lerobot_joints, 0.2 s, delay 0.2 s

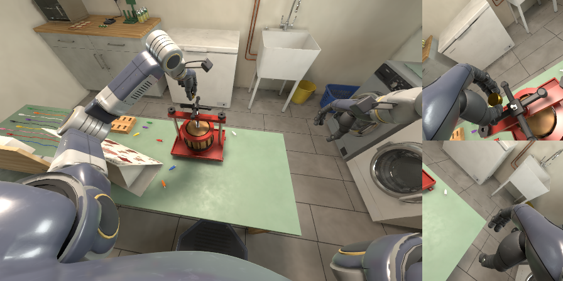R joints 69 73 -50 113 71 -99 19, 443 -297 1133, -1 0 -100, 98 18 -1, 51, tips 15 14 125, 23 80 126, 7 80 126, -10 40 66, -22 39 60. L joints 36 79 -62 91 51 -91 42, 580 168 1109, 0 0 -100, -100 0 0, 18, tips 16 -30 124, 24 -62 125, 7 -64 125, -10 -43 56, -22 -42 51. Torso joints 619. Base. Camera 106 11 1470, 58 9 -81, 15 -99 0
{"right_j1.pos": 68.8, "right_j2.pos": 72.6, "right_j3.pos": -50.2, "right_j4.pos": 113.1, "right_j5.pos": 71.4, "right_j6.pos": -98.7, "right_j7.pos": 19.4, "right_grip.pos": 53, "right_thumb_x.pos": 15.2, "right_thumb_y.pos": 13.9, "right_thumb_z.pos": 124.5, "right_index_x.pos": 23.2, "right_index_y.pos": 79.7, "right_index_z.pos": 125.9, "right_middle_x.pos": 6.5, "right_middle_y.pos": 79.8, "right_middle_z.pos": 125.6, "right_ring_x.pos": -9.6, "right_ring_y.pos": 40.3, "right_ring_z.pos": 65.8, "right_little_x.pos": -21.5, "right_little_y.pos": 38.8, "right_little_z.pos": 59.6, "left_j1.pos": 36.0, "left_j2.pos": 79.1, "left_j3.pos": -61.8, "left_j4.pos": 91.2, "left_j5.pos": 50.9, "left_j6.pos": -91.3, "left_j7.pos": 42.0, "left_grip.pos": 19, "left_thumb_x.pos": 15.8, "left_thumb_y.pos": -29.7, "left_thumb_z.pos": 123.8, "left_index_x.pos": 24.0, "left_index_y.pos": -61.7, "left_index_z.pos": 125.3, "left_middle_x.pos": 6.7, "left_middle_y.pos": -64.0, "left_middle_z.pos": 124.8, "left_ring_x.pos": -10.0, "left_ring_y.pos": -43.0, "left_ring_z.pos": 55.6, "left_little_x.pos": -21.8, "left_little_y.pos": -41.6, "left_little_z.pos": 50.7, "t1.pos": 618.5, "forward.pos": 0.0, "left.pos": 0.0, "turn_left.pos": 0.0}

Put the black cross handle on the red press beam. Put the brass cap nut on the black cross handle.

{"right_j1.pos": 68.9, "right_j2.pos": 72.5, "right_j3.pos": -50.2, "right_j4.pos": 113.2, "right_j5.pos": 71.3, "right_j6.pos": -98.7, "right_j7.pos": 19.4, "right_grip.pos": 53, "right_thumb_x.pos": 15.1, "right_thumb_y.pos": 13.6, "right_thumb_z.pos": 124.5, "right_index_x.pos": 23.2, "right_index_y.pos": 79.7, "right_index_z.pos": 125.9, "right_middle_x.pos": 6.5, "right_middle_y.pos": 79.7, "right_middle_z.pos": 125.6, "right_ring_x.pos": -9.7, "right_ring_y.pos": 39.9, "right_ring_z.pos": 65.1, "right_little_x.pos": -21.4, "right_little_y.pos": 38.8, "right_little_z.pos": 59.2, "left_j1.pos": 35.7, "left_j2.pos": 79.0, "left_j3.pos": -62.5, "left_j4.pos": 94.9, "left_j5.pos": 51.0, "left_j6.pos": -92.8, "left_j7.pos": 45.9, "left_grip.pos": 4, "left_thumb_x.pos": 17.3, "left_thumb_y.pos": -50.8, "left_thumb_z.pos": 116.8, "left_index_x.pos": 21.9, "left_index_y.pos": -50.1, "left_index_z.pos": 121.4, "left_middle_x.pos": 5.8, "left_middle_y.pos": -53.3, "left_middle_z.pos": 120.2, "left_ring_x.pos": -10.1, "left_ring_y.pos": -42.8, "left_ring_z.pos": 55.6, "left_little_x.pos": -21.4, "left_little_y.pos": -41.6, "left_little_z.pos": 50.7, "t1.pos": 619.1, "forward.pos": 0.0, "left.pos": -0.1, "turn_left.pos": 0.0}
